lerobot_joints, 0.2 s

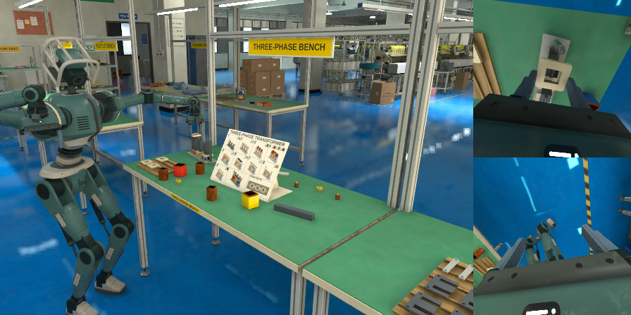R joints 49 115 -26 125 -61 101 -123, 247 -419 1124, 0 1 -100, -57 -82 -1, 110. L joints 107 80 -114 66 -85 84 -54, 402 630 948, 0 0 -100, 63 78 0, 58. Torso joints 397. Base. Camera 1385 -1452 1506, -30 90 -30, 95 32 0
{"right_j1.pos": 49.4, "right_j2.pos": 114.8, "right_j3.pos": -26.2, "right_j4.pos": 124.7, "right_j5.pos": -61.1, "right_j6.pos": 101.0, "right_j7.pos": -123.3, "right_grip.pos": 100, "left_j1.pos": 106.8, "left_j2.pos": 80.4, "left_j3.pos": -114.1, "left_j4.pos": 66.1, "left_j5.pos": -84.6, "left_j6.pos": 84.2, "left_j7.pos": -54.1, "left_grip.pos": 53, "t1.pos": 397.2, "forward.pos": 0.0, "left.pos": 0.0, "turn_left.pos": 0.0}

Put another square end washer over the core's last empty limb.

{"right_j1.pos": 49.4, "right_j2.pos": 114.7, "right_j3.pos": -26.1, "right_j4.pos": 124.7, "right_j5.pos": -61.1, "right_j6.pos": 101.0, "right_j7.pos": -123.3, "right_grip.pos": 100, "left_j1.pos": 104.2, "left_j2.pos": 80.1, "left_j3.pos": -114.7, "left_j4.pos": 65.9, "left_j5.pos": -83.6, "left_j6.pos": 81.2, "left_j7.pos": -54.1, "left_grip.pos": 48, "t1.pos": 397.1, "forward.pos": 0.0, "left.pos": -0.2, "turn_left.pos": 0.0}
